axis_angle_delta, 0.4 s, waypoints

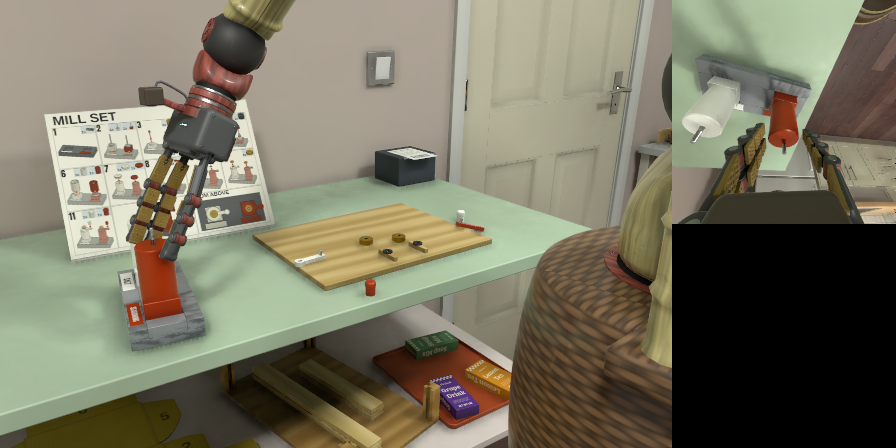R 528 395 991, -7 50 -86, -99 -12 1, 60. Camera -176 615 1253, 77 -55 -33, -59 -81 -2

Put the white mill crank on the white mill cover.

position: 0.1 -0.2 1.9; rotation: -0.12 -0.55 0.82 4.1
